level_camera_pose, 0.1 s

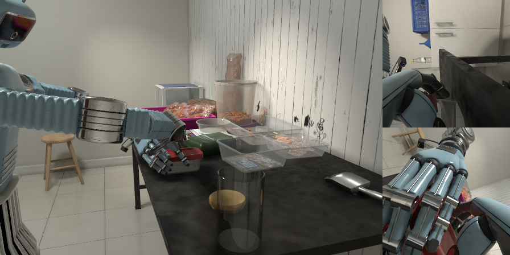R -39 347 1053, 45 87 22, -27 -10 96, 108, tips 16 24 126, 25 156 127, 7 156 127, -11 156 122, -27 155 103. L -100 380 1044, 78 62 8, -14 5 99, 108, tips 16 -22 126, 25 -156 127, 7 -155 127, -12 -156 122, -27 -156 103. Camera 406, 0 23 97, 100 1 0
R490587513545587522473490596108t500500500i500500500m500500500r500500500l500500500 L475595511578562508486505599108t500500500i500500500m500500500r500500500l500500500

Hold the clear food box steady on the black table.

R490587513545587522473490596107t500499500m500501500 Lt500497501i500503501m500505501l498499499
